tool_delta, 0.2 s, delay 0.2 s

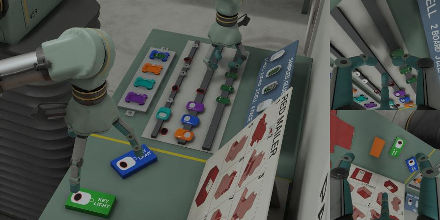R -118 726 687, 0 100 0, 36 0 93, 142, tips 0 -82 147, 71 41 147, -71 41 147. L 183 919 1238, 0 100 0, 95 0 -30, 38, tips 0 27 132, 23 -13 132, -24 -14 132. Camera 946, 1 66 75, 100 -2 0

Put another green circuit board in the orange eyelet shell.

R500500500500500500500 L497538508499500500501t500500500i500500500m500500500
